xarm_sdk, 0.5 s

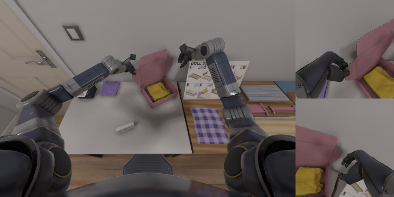R 648 -211 1073, 14 17 -97, 99 -1 14, 26, tips 15 26 125, 24 67 125, 6 67 126, -10 41 66, -21 39 60. L 639 95 1006, 14 -41 -90, -97 -22 -6, 0, tips 18 -39 124, 25 -54 126, 6 -50 124, -10 -43 56, -22 -42 50. Base. Head 0 56. Camera 106 0 1488, 56 0 -83, 0 -100 0
right.set_servo_cartesian([648.4, -210.7, 1073.2, 171.6, -9.9, 90.9])
right.set_gripper_position(228)
right.move_thumb(15.1, 26.5, 124.6)
right.move_index(23.6, 67.2, 125.3)
right.move_middle(6.2, 67.3, 125.5)
right.move_ring(-9.9, 40.6, 66.1)
right.move_little(-21.3, 38.9, 59.8)
left.set_servo_cartesian([639.5, 94.6, 1005.7, -176.4, -25.7, -79.1])
left.set_gripper_position(0)
left.move_thumb(17.9, -39.3, 124.3)
left.move_index(24.8, -53.7, 126.2)
left.move_middle(6.2, -50.1, 124.4)
left.move_ring(-10.0, -42.6, 55.5)
left.move_little(-22.0, -41.9, 50.4)
base.move(0.0, 0.0, 0.0)
head.move(0.0, 56.0)

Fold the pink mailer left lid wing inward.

right.set_servo_cartesian([648.5, -210.8, 1073.1, 171.6, -9.9, 90.9])
right.move_thumb(15.2, 26.3, 124.6)
right.move_index(23.5, 66.8, 125.3)
right.move_middle(6.2, 67.0, 125.5)
right.move_ring(-9.9, 40.9, 66.2)
right.move_little(-20.9, 38.9, 60.2)
left.set_servo_cartesian([639.3, 96.6, 1005.3, -176.5, -25.7, -90.1])
left.move_thumb(17.8, -57.4, 116.2)
left.move_index(22.0, -44.2, 122.5)
left.move_middle(5.1, -43.7, 121.0)
left.move_ring(-10.1, -42.8, 55.2)
left.move_little(-21.6, -41.9, 50.4)
base.move(0.0, 0.1, 0.0)
